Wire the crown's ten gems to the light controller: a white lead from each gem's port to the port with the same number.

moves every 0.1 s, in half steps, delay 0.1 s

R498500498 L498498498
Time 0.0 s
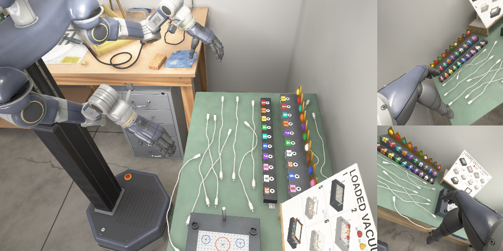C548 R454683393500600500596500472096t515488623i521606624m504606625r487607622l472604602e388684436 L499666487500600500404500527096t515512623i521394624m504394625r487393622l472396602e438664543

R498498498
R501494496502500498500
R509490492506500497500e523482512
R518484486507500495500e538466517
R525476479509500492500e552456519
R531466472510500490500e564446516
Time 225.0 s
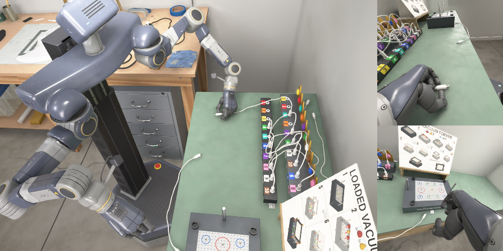C548 R447693333517597519576500435017t517525606i517569608m507544574r490540566l478539559e348679349 L511759492452587487473500596006t518469606i518439607m506456574r490460566l479461559e487665561

Lt500497500i501504500
Lt500497500i501505500
Lt499497500i500505500
L498498501t500499499i500502499
L498492501t500493496i501507496m500500497r500500498l500500498
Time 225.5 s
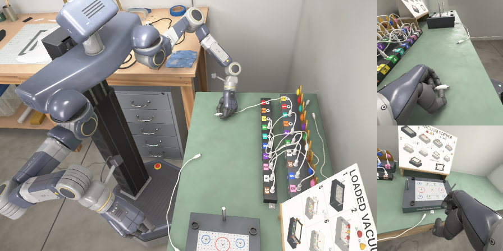C548 R447693333517597519576500435017t517525606i517569608m507544574r490540566l478539559e348679349 L511759492452587487473500596002t518467607i519443608m506456574r490460566l479461559e487665561

L498484501t501489494i502510494r500500497
L498472501t500493497i501506497m500500497l501500497
L498462501t500495498i501505498m500500497r500500497
L498456501m500500497r500500497l501500498
L497454499m500500497l500500498
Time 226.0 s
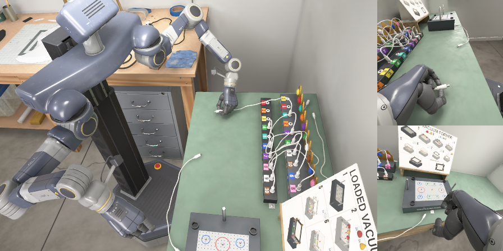C548 R447693333517597519576500435017t517525606i517569608m507544574r490540566l478539559e348679349 L511751492452587487473500596001t518466606i519444608m506456569r490460562l479460556e486659561

L498462501m500500497r500500497l500500498
L498472501
L498484501m500500497r500499497l500499498
hold
L498498501m500500497l500499498
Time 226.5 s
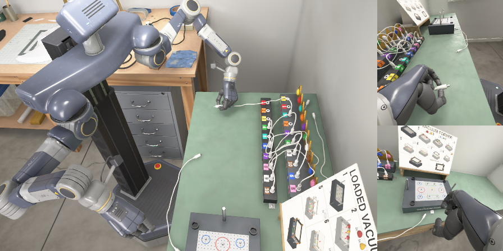C548 R447693333517597519576500435017t517525606i517569608m507544574r490540566l478539559e348679349 L511745492452587487473500596001t518466606i519444608m507456565r490459558l479460553e484654562

hold
Lm500499498r499499499
Ll500499499
hold
Lr500499499
hold
L497500499
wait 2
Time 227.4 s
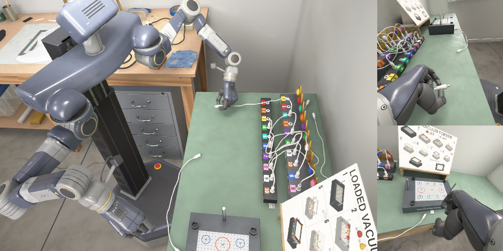C548 R447693333517597519576500435017t517525606i517569608m507544574r490540566l478539559e348679349 L511745492452587487473500596001t518466606i519444608m507455562r490458556l478458551e484654562

hold
L511486486491502478500
L525472468480504454500
L533462458477502444500r500499500
L537460453477500442500t501493496i501506496
L540458450478498440500t500492496i501508496
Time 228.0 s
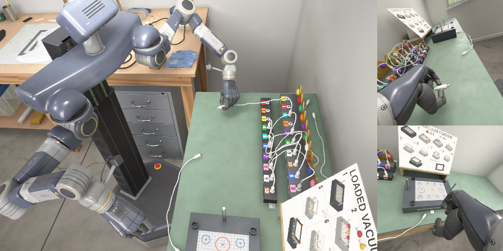C548 R447693333517597519576500435017t517525606i517569608m507544574r490540566l478539559e348679349 L518739484482595475479521595001t518466606i519444608m507455562r490457556l478458551e475658567

Re500500500 L541460447479496439500t501491495i502509495e459562520
L540462445485492436500t501490495e465566515
L542466444489488432500t501488494i502510494
L545474441497486430500
L549486436506484430500i501511494
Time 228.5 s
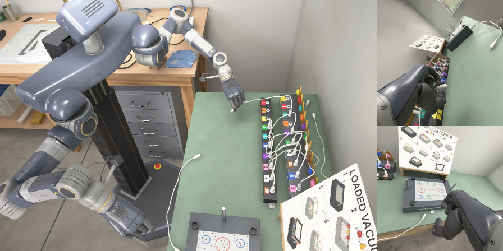C548 R447693333517597519576500435017t517525606i517569608m507544574r490540566l478539559e348679349 L532729469540584463493543590001t518466606i520444608m507455562r490457556l478458551e469674570

L555500429516482432500t501488494
L558514427525480437500e625490428
L566526430533482444500
L577538438539482452500
L577540456536486469500
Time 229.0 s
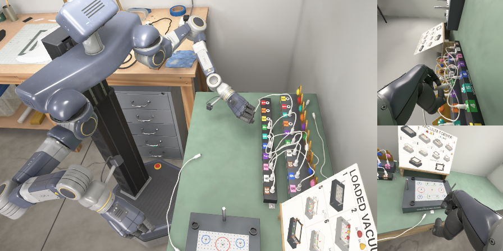C548 R447693333517597519576500435017t517525606i517569608m507544574r490540566l478539559e348679349 L551730451584552488499524597001t518465606i519445608m507455562r490457556l478458551e499673548

L567540474528490489500
L550538489517494498500e537494442
L531538496e517510470
L513528500t501489494i502510494
L503516501t500493497i501507497r500500499
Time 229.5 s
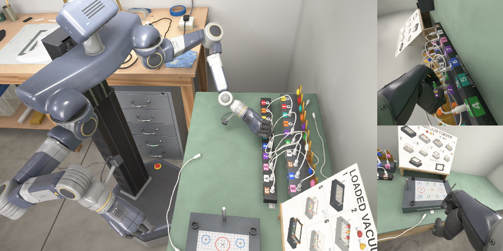C548 R447693333517597519576500435017t517525606i517569608m507544574r490540566l478539559e348679349 L566741446589545502494507600001t518465606i519445608m507455562r490457556l478458551e508675535

L501506502t500494497i501505497
L498504501
hold
hold
hold
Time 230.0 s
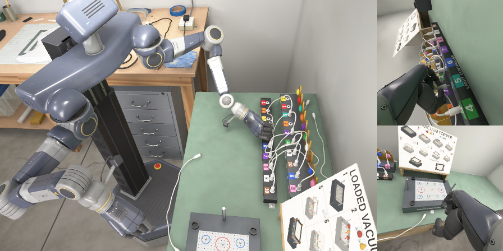C548 R447693333517597519576500435017t517525606i517569608m507544574r490540566l478539559e348679349 L566742446589546502494507600001t518466606i519444608m507455562r490457556l478458551e508676535

hold
hold
L499502503
L500506504
L500506504
L500506504
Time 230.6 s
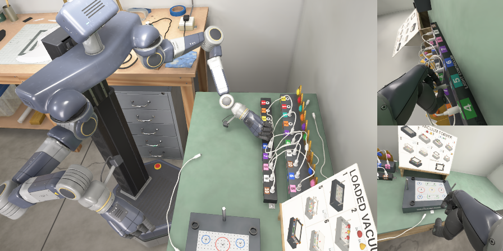C548 R447693333517597519576500435017t517525606i517569608m507544574r490540566l478539559e348679349 L566743446589546502494507600001t518466606i519444608m507455562r490457556l478458551e508677536

L499506503
L498504501
L498504501
hold
L499504503
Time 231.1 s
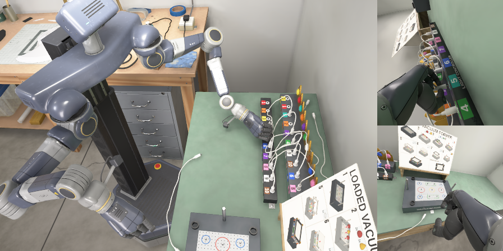C548 R447693333517597519576500435017t517525606i517569608m507544574r490540566l478539559e348679349 L566745446589545502494507600001t518466606i519444608m507455562r490457556l478458551e507678536

Lt500493497i501507497
Lt501492496i502508496
Lt501490496i502509496
Lt501487494i502512494
L499506503t502482489i503517489m500500501r500500501
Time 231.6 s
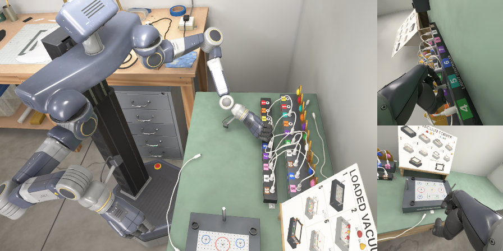C548 R447693333517597519576500435017t517525606i517569608m507544574r490540566l478539559e348679349 L566745446589545502494507600000t518465606i520444608m507455562r490457556l478458551e507678536

L497512504t502481488i502519487
L498516505t503481488
L498520505
L498522505m500500499r499500499
L498522505
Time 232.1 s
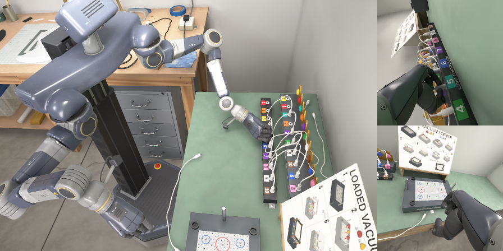C548 R446693333517597519576499435017t517525606i517569608m507544574r490540566l478539559e348679349 L566747447589545502494508600000t516464606i519444608m506455563r490457556l478458551e507681536

hold
L499518503
L499510503
L499504503
L498502501
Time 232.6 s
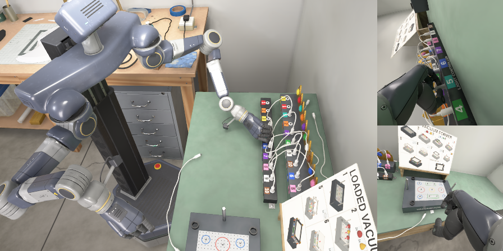C548 R447693333517597519576500435017t517525606i517569608m507544574r490540566l478539559e348679349 L566747447589545502494507600000t516464606i519444608m507455562r489457556l478458551e507681536

hold
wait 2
L498502501
L498500501t502488494i502512492m500500503r500501502l500501501
L498498501t501501498i500498497m500501506r500501503l500501503
Lt500509500i499488499m500503509r501502508l501502506
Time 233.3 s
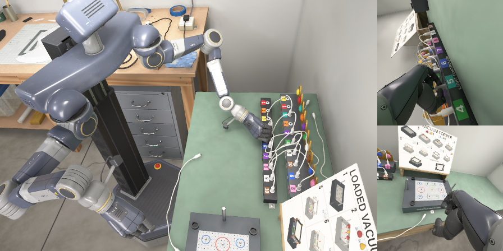C548 R447693333517597519576500435017t517525606i517569608m507544574r490540566l478539559e348679349 L566746447589545502494507600000t517464606i520444608m507455564r490458557l478459552e507680536

L496498502t499511500i497487500m500501509r500501505
L494494501t500510501i498488501
L485488501t500504501i498492501r500500502l500500502
L473484500t500501500i498495500e504482500
L462476500i499500500r500500502l500500502
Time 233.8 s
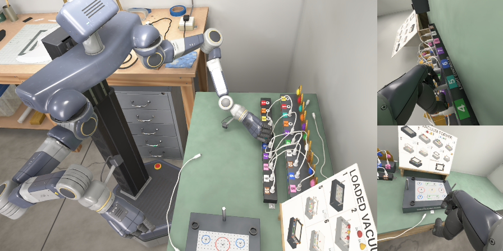C548 R447693333517597519576500435017t517525606i517569608m507544574r490540566l478539559e348679349 L563745446589546502494507600018t517476607i517428608m507457574r490459564l478460558e507678536

L451470499i500503500r500500502
L447464501
L450460502500498500500
L454450507499490503500
L454438511496480506500e507464492
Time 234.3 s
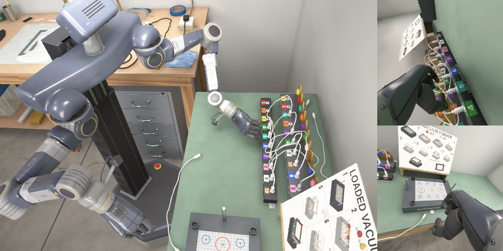C548 R447693333517597519576500435017t517525606i517569608m507544574r490540566l478539559e348679349 L551736447589546503493507599017t517476606i517431608m506457574r490459566l478461559e507672538

L448422516490470507500e506474490
L443412521485462505500e508488489
L449410532476456514500e501500502
L463414542468454526500e489502519
L482434551463458538500e472500543
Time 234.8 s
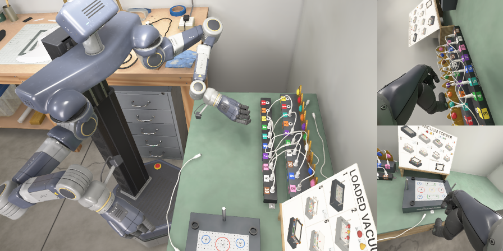C548 R447693333517597519576500435017t517525606i517569608m507544574r490540566l478539559e348679349 L537714453579558523460519590017t517476606i517431608m506457574r490459566l478460559e506668539

L500452551462464545500e459498558
L509462551461472548500e443498574
L509466551461478548500
L508470549462484545500
L508470549463488542500
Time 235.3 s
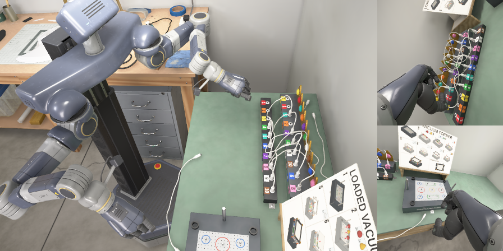C548 R447693333517597519576500435017t517525606i517569608m507544574r490540566l478539559e348679349 L536704466540590514428522566017t517476606i517431608m506457574r490459566l478460559e491668558

L509470551465486542500
L509472551466484541500e449508532
L507474548470480539500e462502523
L506474544474474537500
L505478538478476533500
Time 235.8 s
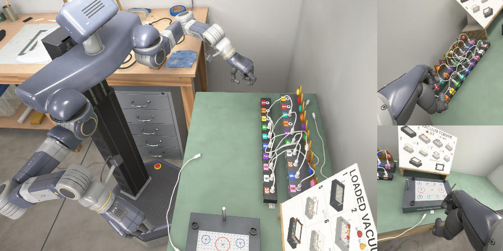C548 R447693333517597519576500435017t517525606i517569608m507544574r490540566l478539559e348679348 L537696479505599487413510548017t517476606i517431608m506457574r490459566l478460559e478670566

L504484531484482526500
L501492520492488515500
hold
hold
L498500501500500500500
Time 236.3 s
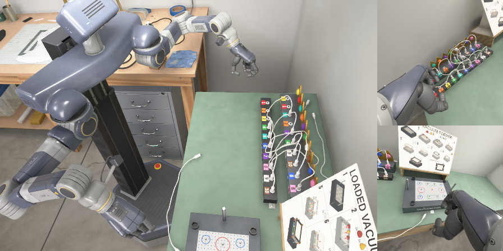C548 R447693333517597519576500435017t517525606i517569608m507544574r490540566l478539559e348679348 L538693484491597476407500536017t517476606i517431608m506457574r490459566l478460559e476671567

hold
hold
B500500504
B500500515
B500500532
B500500547
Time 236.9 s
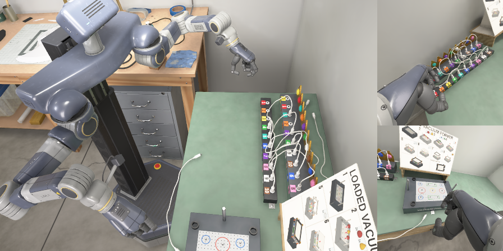C548 R451693335517597520578500437017t517525606i517569608m507544574r490540566l478539559e353679346 L537693488492597476406500533017t517476606i517431608m506457574r490459566l478460559e471671571

B500500558
B500500565
L498498501 B500500568
B500500567
B500500560
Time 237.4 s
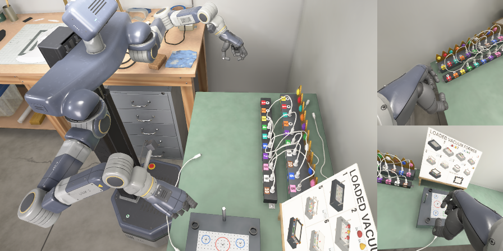C548 R480693351512597523590500457017t517525606i517569608m507544574r490540566l478539559e383679339 L528693519498597475401500510017t517476606i517431608m506457574r490459566l478460559e444671585

B500500549
B500500535
B500500520
hold
hold
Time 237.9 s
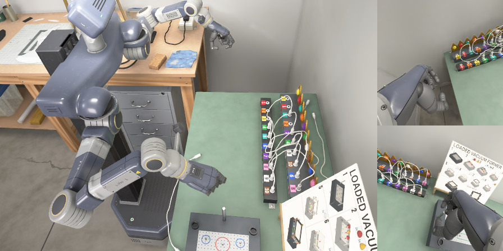C548 R495693363508597524595500470017t517525606i517569608m507544574r490540566l478539559e398679338 L519693537501597474400500496017t517476606i517431608m506457574r490459566l478460559e430671589

hold
hold
hold
R493518528500518506500
R487540557503538512500
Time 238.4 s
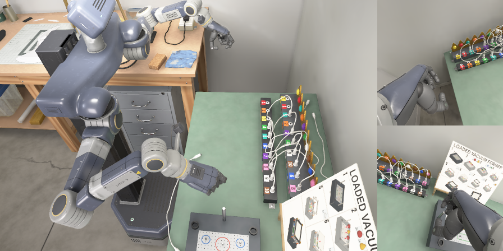C548 R495694363508597524595500468017t517525606i517569608m507544574r490540566l478539559e398678338 L520693537501597474400500496017t517476606i517431608m506457574r490459566l478460559e430671589

R484554579505548512500
R482562591506550510500
R480566595508548510500e580494494
R480568595511544512500e602500501
R480568595510538508500e611518513
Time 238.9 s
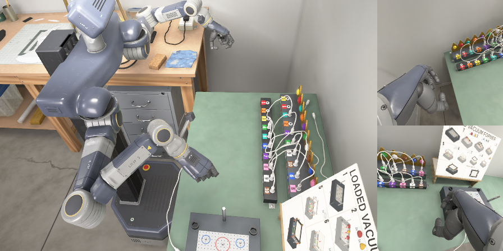C548 R490710386509596526572512432017t517525606i517569608m507544574r490540566l478539559e416677337 L520693537501597475400500496017t517476606i517431608m506457574r490459566l478460559e430671589

R481568597510534504500e613536525
R479568597508530494500e612548539
R477572595503528484500e613556557
R476578589499524474500
R478582583496518466500
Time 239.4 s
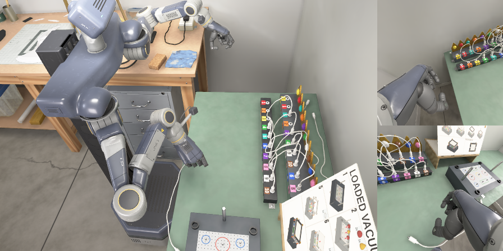C548 R486730412522593528550514415017t517525606i517569608m507544574r490540566l478539559e446691349 L520693537501597475400500496017t517476606i517431608m506457574r490459566l478460559e430671589

R481586571496510466500e554584586
R483586561497502472500e511590572
R486574547497500484500e476586551
R490556533e462570534
R495532516e465542516
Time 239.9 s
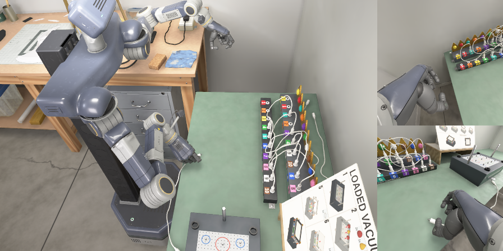C548 R482751429544587523547500412017t517525606i517569608m507544574r490540566l478539559e448713367 L520693537501597474400500496017t517476606i517431608m506457574r490459566l478460559e430671589

R498512506e478520505
Re490506500
hold
hold
hold
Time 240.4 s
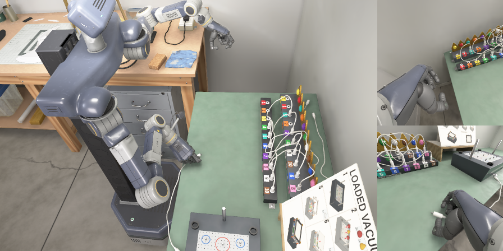C548 R482754431544587523547500412017t517525606i517569608m507544574r490540566l478539559e445716368 L520693537501597474400500496017t517476606i517431608m506457574r490459566l478460559e430671589

hold
hold
R498500496
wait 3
R500512498t501505500i500495500e484510499
R502524496e470518497
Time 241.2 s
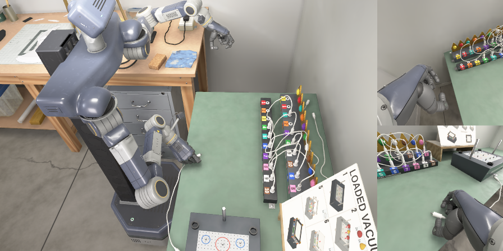C548 R482754431544587523547500412017t517525606i517569608m507544574r490540566l478539559e444716367 L520693537501597474400500496017t517476606i517431608m506457574r490459566l478460559e430671589

R500524496500502500500i501495500e470516499
R498516498i501495500e478512501
Rt500501500i501495500e490506500
Rt500501500i500495500
Rt499503500i500495500
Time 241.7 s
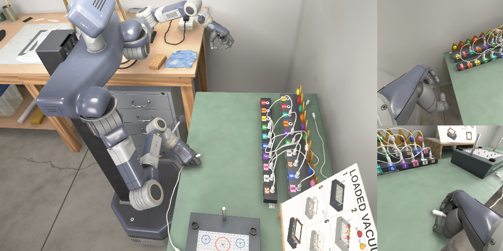C548 R482759430545587523546500411007t518530606i518561608m507544574r490540566l478539559e439719367 L519693537501597474400500496017t517476606i517431608m506457574r490459566l478460559e430671589

Rt499504500i500495500
Ri501495500
Rt499500500i500499500
Rt500504498i501496498m500500499r500500499l500500499
Rt501508496i502492495m500500497r500500497l501500497
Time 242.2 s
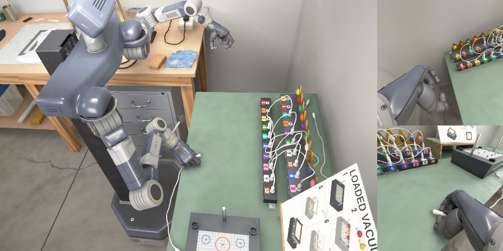C548 R483759430545587523546500411003t518533606i519556608m507544574r490540566l478539559e439719367 L520693537501597474400500496017t517476606i517431608m506457574r490459566l478460559e430671589

R498494498t501512494i502489493e494504500
R498484498t500510496i501490495m500500497r500500497l501501497e488508501
R498470500t500506498i500494497m500500497r500500497l501500498
R498462500t500504498i501495498m500500497l500500498
R500456498m500500497r500500497l500500498
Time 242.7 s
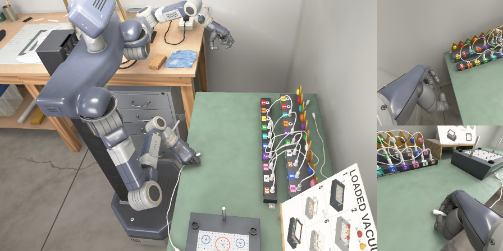C548 R482754430544587523546500411000t517534606i519556608m507544569r490540561l479540555e438721368 L520693537501597474400500496017t517476606i517431608m506457574r490459566l478460559e430671589

R500456498m500500497l500500498
R498462500m500500497r500501497l500501498
R498472500
R498484498m500500497l500501498
R498494498m500501498r500501499
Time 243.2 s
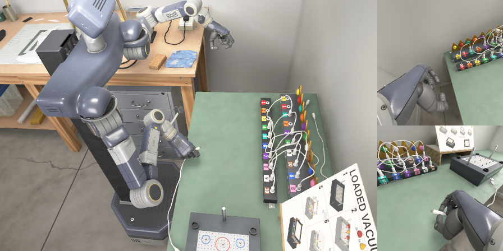C548 R483745430544587523546500411001t517534606i519556608m507544565r490540558l479541553e439721370 L520693537501597474400500496017t517476606i517431608m506457574r490459566l478460559e430671589

hold
hold
R503494524500476500500m500501499r499501499l500501499
R510488550500452502500
R517486565500440502500t501505498i501494497r500501499e539460480
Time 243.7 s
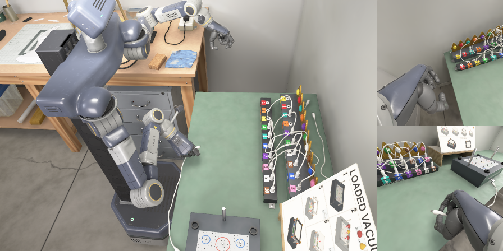C548 R483744434541587528556500417001t517534606i519556608m507545563r490542557l478542551e441719368 L519693537501597474400500496017t517476606i517431608m506457574r490459566l478460559e430671589

R520484577500432502500t501506497i501493496r500501499e545454482
R520482583498428502500t501508496i502492495e545452486
R522482587498428502500t501509495i502491494e548454496
R529482597496436502500t501510495i502490494e561460519
R535484608494446500500t501511494i501489493e574470551
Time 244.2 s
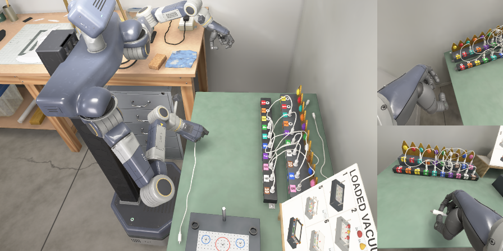C548 R489740457515589544594501466001t518534606i519556608m507545562r490543556l478542550e456707368 L520693537501597474400500496017t517476606i517431608m506457574r490459566l478460559e430671589

R540486616494460498500i502489493e582474578
R546490616492474498500e579476598
R553488612490482494500t503511494e569470607
R563486601485482489500e559460603
R581476568475476481500e552440576
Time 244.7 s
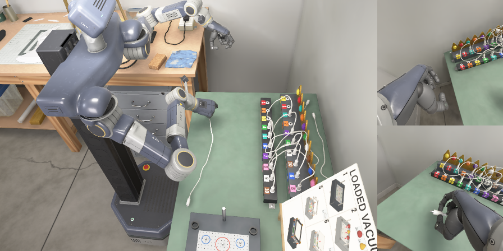C548 R501737487504592538600497496001t517534606i521555608m507545562r490543556l478542550e476699393 L520693537501597474400500496017t517476606i517431608m506457574r490459566l478460559e430671589

R598466531467468474500e542428544
R604460499462464468500e531426517
R601462479458462464500e520434499
R592466466458464464500e514438489
R584472458460464466500e507446480
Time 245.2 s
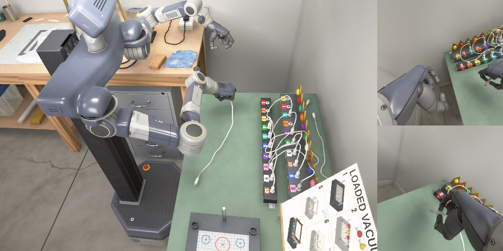C548 R528728491522597509592476532001t517534606i521555608m507545562r490543556l478542550e483680398 L520693537501597474400500496017t517476606i517431608m506457574r490459566l478460559e430671589

R576476456460466464500e503454478
R572478455460468464500e501458480
R572480453458470464500e501460486
R572480453458472464500t503511494e499466486
R570482453458472466500e500468490
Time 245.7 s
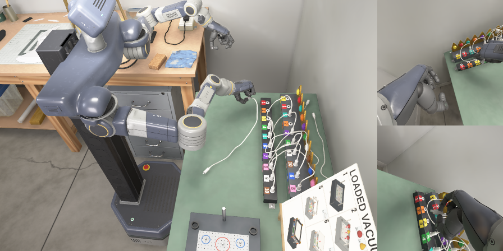C548 R550722478554583484566470568001t517534606i521555608m507545562r490543556l478542550e484668393 L520693537501597474400500496017t517476606i517431608m506457574r490459566l478460559e430671589

R570488451458474466500e500474490
R567498445458476466500
R567510441458476468500
R573524442461478472500
R578536450469484477500
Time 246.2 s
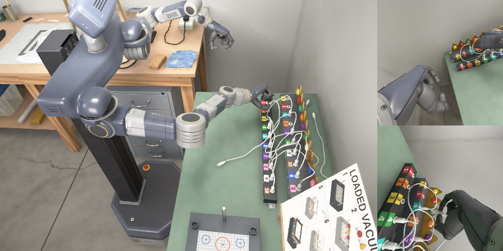C548 R571721463580553473540486591001t518534606i521555608m507545562r490543556l478542550e483667390 L520693537501597474400500496017t517476606i517431608m506457574r490459566l478460559e430671589

R572540467481492485500
R561540481
R544536492e502542538
R524534495502502500500t503512494i500489494
R508524498
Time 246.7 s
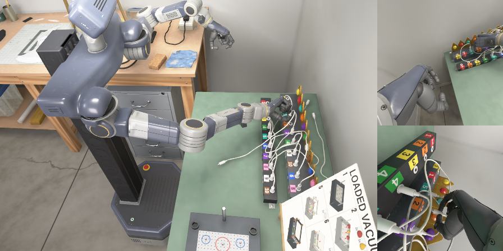C548 R588731457586542471534494594001t518534606i521555608m507545562r490543556l478542550e484679398 L520693537501597474400500496017t517476606i517431608m506457574r490459566l478460559e430671589

R500514498t500509496i499491496r500501500
Rt500506498i498494497
R498500500t500506497
R498500498i501493496
hold
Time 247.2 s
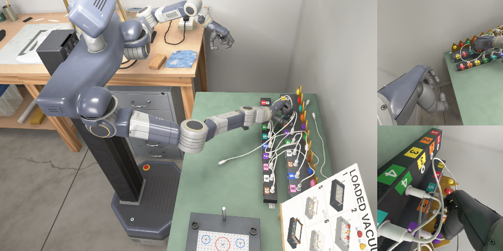C548 R589735456586542471535494593001t517534607i519555609m507545562r490543556l478542550e483682399 L520693537501597474400500496017t517476606i517431608m506457574r490459566l478460559e430671589

hold
hold
hold
R500500498
R504500498
